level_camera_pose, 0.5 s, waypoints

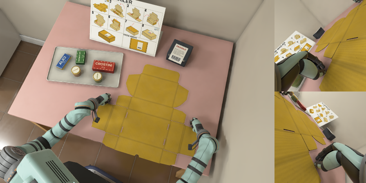R 291 1287 334, -4 97 24, -16 -24 96, 2, tips 12 33 104, 17 48 105, 3 48 105. L -167 1288 470, 16 97 18, -64 24 -73, 1, tips 12 -35 103, 18 -48 105, 3 -48 105. Base. Camera 2080, 0 93 38, 100 0 0
R573822333496597524484476596002t500500500i500500500m500500500 L458822367516597518436524427001t500500500i500500500m500500500 B500500500

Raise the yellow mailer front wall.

R570823326495597523481476595008t501494502i500501500 L455824356515597518439524425011t501511503
